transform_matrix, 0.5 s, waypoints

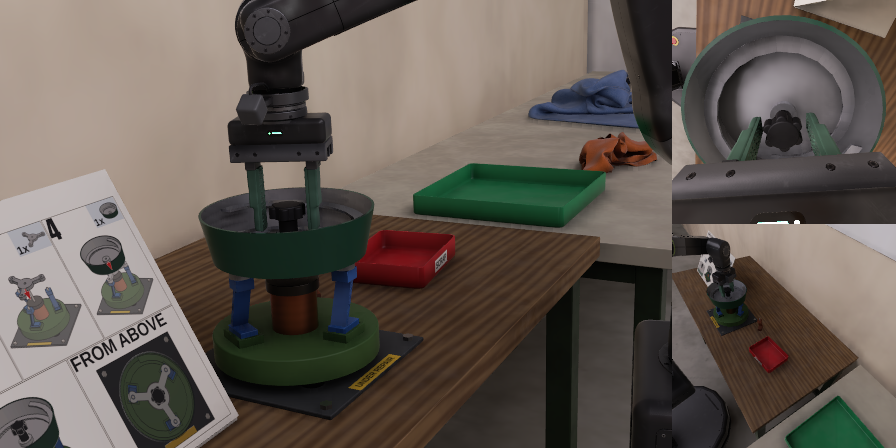R 560 99 180, 0 -1 -100, 99 14 0, 52. Base. Camera 174 1063 465, 31 -91 -27, -95 -31 -6
matrix: -0.139 0.990 -0.002 0.560 0.990 0.139 -0.005 0.099 -0.005 -0.002 -1.000 0.180; gripper: 0.052
base: 0.000 0.000 0.000

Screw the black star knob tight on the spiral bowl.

matrix: -0.951 0.310 -0.006 0.561 0.310 0.951 -0.003 0.099 0.004 -0.005 -1.000 0.179
